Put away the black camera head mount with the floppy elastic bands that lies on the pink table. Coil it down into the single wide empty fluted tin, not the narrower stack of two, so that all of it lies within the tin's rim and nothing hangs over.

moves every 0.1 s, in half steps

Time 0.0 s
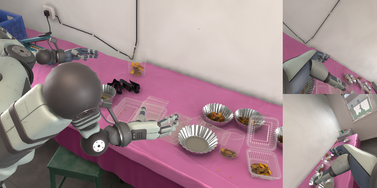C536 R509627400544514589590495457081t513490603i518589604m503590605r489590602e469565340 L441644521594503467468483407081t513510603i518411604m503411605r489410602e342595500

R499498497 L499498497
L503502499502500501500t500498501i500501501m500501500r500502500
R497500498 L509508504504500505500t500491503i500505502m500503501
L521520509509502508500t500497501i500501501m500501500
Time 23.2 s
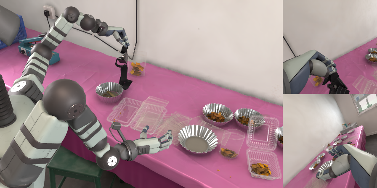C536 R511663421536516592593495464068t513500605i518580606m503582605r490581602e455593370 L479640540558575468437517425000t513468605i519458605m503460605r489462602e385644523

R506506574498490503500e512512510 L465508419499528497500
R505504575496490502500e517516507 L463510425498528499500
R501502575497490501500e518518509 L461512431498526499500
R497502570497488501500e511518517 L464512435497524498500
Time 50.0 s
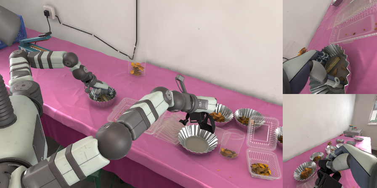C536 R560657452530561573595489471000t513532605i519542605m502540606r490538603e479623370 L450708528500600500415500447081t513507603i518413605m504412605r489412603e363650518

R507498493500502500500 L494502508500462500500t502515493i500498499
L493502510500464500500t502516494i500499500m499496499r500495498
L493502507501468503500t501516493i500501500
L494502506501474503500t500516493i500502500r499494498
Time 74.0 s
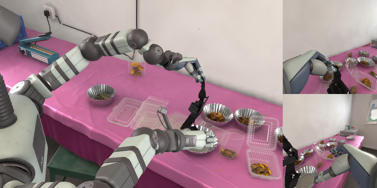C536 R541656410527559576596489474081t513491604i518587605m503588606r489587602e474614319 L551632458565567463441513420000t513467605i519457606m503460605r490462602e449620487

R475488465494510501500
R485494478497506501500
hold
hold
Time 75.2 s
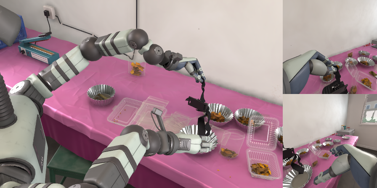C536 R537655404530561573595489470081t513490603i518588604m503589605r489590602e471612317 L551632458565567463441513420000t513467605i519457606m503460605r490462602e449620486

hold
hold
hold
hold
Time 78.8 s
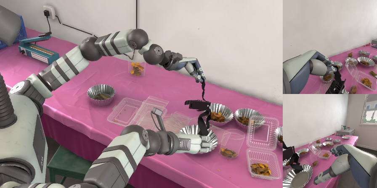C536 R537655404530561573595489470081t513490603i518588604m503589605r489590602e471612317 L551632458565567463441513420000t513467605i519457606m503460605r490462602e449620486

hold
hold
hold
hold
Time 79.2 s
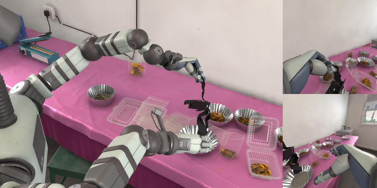C536 R537655404530561573595489470081t513490603i518588604m503589605r489590602e471612317 L551632458565567463441513420000t513467605i519457606m503460605r490462602e449620486

hold
hold
hold
hold
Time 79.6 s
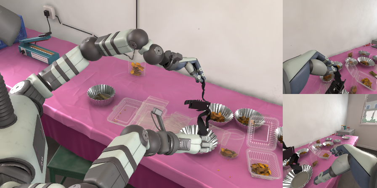C536 R537655404530561573595489470081t513490603i518588604m503589605r489590602e471612317 L551632458565567463441513420000t513467605i519457606m503460605r490462602e449620486

hold
hold
L497504498
L494510494
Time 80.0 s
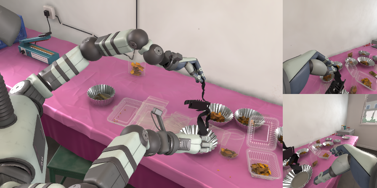C536 R537655404530561573595489470081t513490603i518588604m503589605r489590602e471612317 L551632458565567463441513420000t513467605i519457606m503460605r490462602e449620487

L491518492
L491524489e507520504
L487534487
L484542487
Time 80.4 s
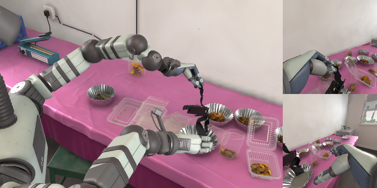C536 R537655404530561573595489470081t513490603i518588604m503589605r489590602e471612317 L550638456565567463441513420000t513467605i519457606m503460605r490462602e450623488

L482544491
R497498501 L480546494499500502500
L482544498
L487544501
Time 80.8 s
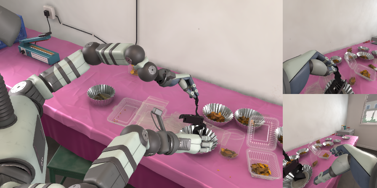C536 R537655404530561573595489470081t513490603i518588604m503589605r489590602e471612317 L547648454564567463441513420000t513467605i519457606m503460605r490462602e449627492

L495542504
L504538505
L515534510
L523532513
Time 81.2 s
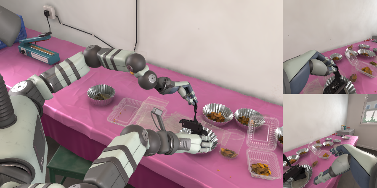C536 R537655404530561573595489470081t513490603i518588604m503589605r489590602e471612317 L548656456564567463441513420000t513467605i519457606m503460605r490462602e449632494

L526532512
L527528510e511526495
L522524510
L519520508
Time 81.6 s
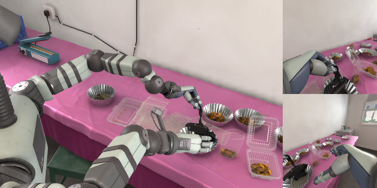C536 R538655404530561573595489470081t513490603i518588604m503589605r489590602e471612317 L554663459564567463441513420000t513467605i519457606m503460605r490462602e451636493

L513512506
L507506504
L502502501
hold
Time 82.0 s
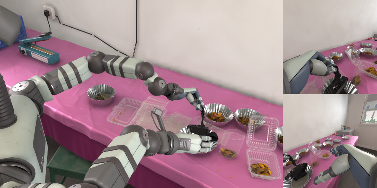C536 R537655404530561573595489470081t513490603i518588604m503589605r489590602e471612317 L556665460564567463441513420000t513467605i519457606m503460605r490462602e452637492

hold
hold
hold
hold
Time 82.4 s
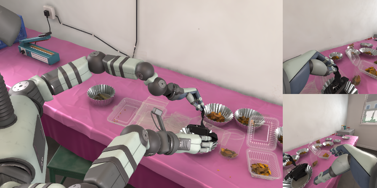C536 R537655404530561573595489470081t513490603i518588604m503589605r489590602e471612317 L556665459564567463441513420000t513467605i519457606m503460605r490462602e452637492

hold
hold
hold
hold
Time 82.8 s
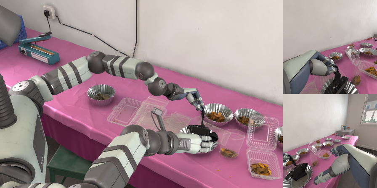C536 R537655404530561573595489470081t513490603i518588604m503589605r489590602e471612317 L556665459564567463441513420000t513467605i519457606m503460605r490462602e452637492

hold
hold
hold
hold
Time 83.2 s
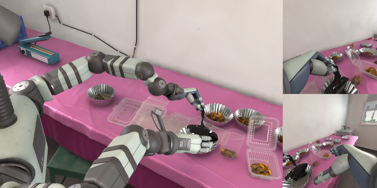C536 R537655404530561573595489470081t513490603i518588604m503589605r489590602e471612317 L556665459564567463441513420000t513467605i519457606m503460605r490462602e452637492

hold
L494500501
L492502504
L487506508
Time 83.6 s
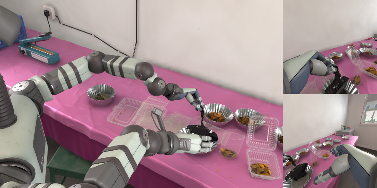C536 R537655404530561573595489470081t513490603i518588604m503589605r489590602e471612317 L556666460564567463441513420000t513467605i519457606m503460605r490462602e451638493

L482510510
L482516510
L486520507
L492524502
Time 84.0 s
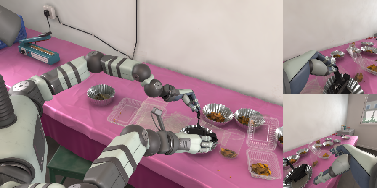C536 R537655404530561573595489470081t513490603i518588604m503589605r489590602e471612317 L553669462564567463441513420000t513467605i519457606m503460605r490462602e449639496

L496528492
L497530483
L497530476
L494528470
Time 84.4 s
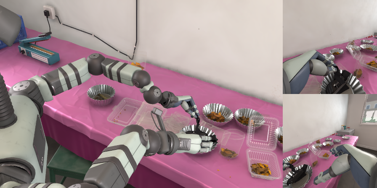C536 R537655404530561573595489470081t513490603i518588604m503589605r489590602e471612317 L553676459565567463441513420000t513467605i519457606m503460605r490462602e450642496

L490526465
L487526465
L488528468
L486532474
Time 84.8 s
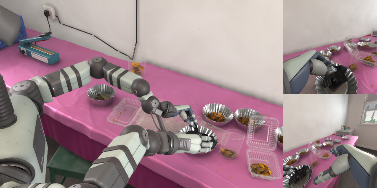C536 R537655404530561573595489470081t513490603i518588604m503589605r489590602e471612317 L551682452565567463441513420000t513467605i519457606m503460605r490462602e452645493

L485532478e506526494
L487532484
L489532491
L491532499
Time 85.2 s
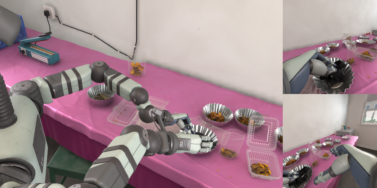C536 R537655404530561573595489470081t513490603i518588604m503589605r489590602e471612317 L549690448565567463441513420000t513467605i519457606m503460605r490462602e453649492

L494530506
L496526509
L496520509
L497516508
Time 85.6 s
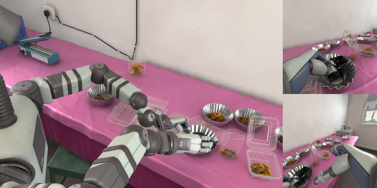C536 R537655404530561573595489470081t513490603i518588604m503589605r489590602e471612317 L548696450565567463441513420000t513467605i519457606m503460605r490462602e452651493

L498510503
L499504502
hold
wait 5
L499496502
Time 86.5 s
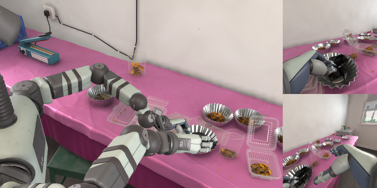C536 R537655404530561573595489470081t513490603i518588604m503589605r489590602e471612317 L548697450565567463441513420000t513467605i519457606m503460605r490462602e452652494

hold
L497498501
hold
hold
L498504499
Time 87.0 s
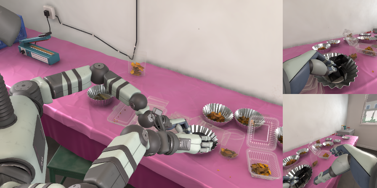C536 R537655404530561573595489470081t513490603i518588604m503589605r489590602e471612317 L548697451565567463441513420000t513467605i519457606m503460605r490462602e452651494

L498508499t505464479i496523487
L497506501t503474487i497514493m501503497r499494501
L497502501t501497497i499497499m500489500r499487501
Lt500513499i499485500m500482500r500481500
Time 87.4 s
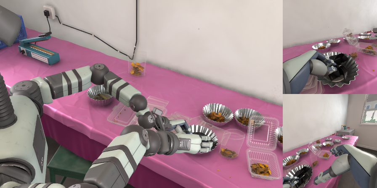C536 R537655404530561573595489470081t513490603i518588604m503589605r489590602e471612317 L548699451565567463441513420000t513466604i520455606m503454605r489454603e452652494

Lt499517500i498481500m500485500r500486500
Lt500518500i498483499m501487500r501493499
Lt500508500i499493499m500494500r501494500
Lt500502500
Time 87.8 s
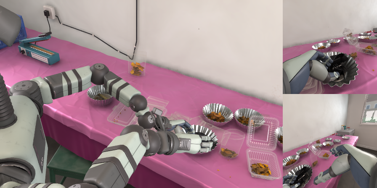C536 R537655404530561573595489470081t513490603i518588604m503589605r489590602e471612317 L548699451565567463441513420032t513483604i517438605m503439605r490442602e452652494

L498496499i500501500r500496500
L497490501
L497480501
L493466503
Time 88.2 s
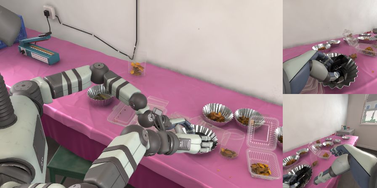C536 R537655404530561573595489470081t513490603i518588604m503589605r489590602e471612317 L548696451565567463441513420031t513482604i517439605m503439605r490439602e452651494

L491454506t500502500i500498500m500498500r500497500
L486442517t500506500i500494500m500494500r500494500
L482434531t500509500i500491500m500491500r500491500
L477430549t500511500i500489500m500489500r500489500e470476535
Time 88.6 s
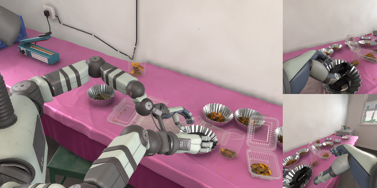C536 R537655404530561573595489470081t513490603i518588604m503589605r489590602e471612317 L545683456565567463441513420044t513489604i517432605m503432605r489432602e449646497

L474432562t500512500i500489500m500489500r500489500
L474440564t500512500i500489500m500489500r500489500
L478450555t500512500i500489500m500489500r500489500
L484464539t500511499i500490500m500489500r500491500
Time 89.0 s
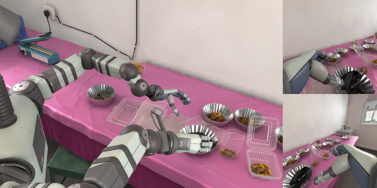C536 R537655404530561573595489470081t513490603i518588604m503589605r489590602e471612317 L540671468565567463441513420073t513503605i518418605m503418605r489418603e440641506

L488476526t500509499m501490500r500490500
L492488512i500495499
hold
Lm500499500
L499498497
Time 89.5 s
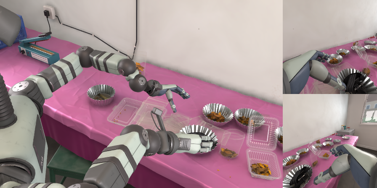C536 R537655404530561573595489470081t513490603i518588604m503589605r489590602e471612317 L539669471565567463441513420081t513510603i518411604m504410605r489410602e437640508

hold
hold
hold
hold
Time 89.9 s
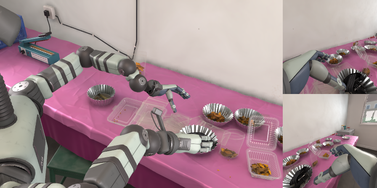C536 R537655404530561573595489470081t513490603i518588604m503589605r489590602e471612317 L539669471565567463441513420081t513510603i518411604m504410605r489410602e438639508

hold
hold
hold
hold
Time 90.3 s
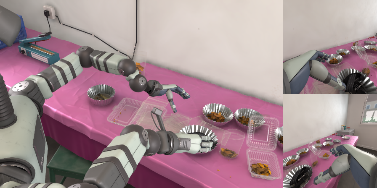C536 R537655404530561573595489470081t513490603i518588604m503589605r489590602e471612317 L539669471565567463441513420081t513510603i518411604m504410605r489410602e438639508

done
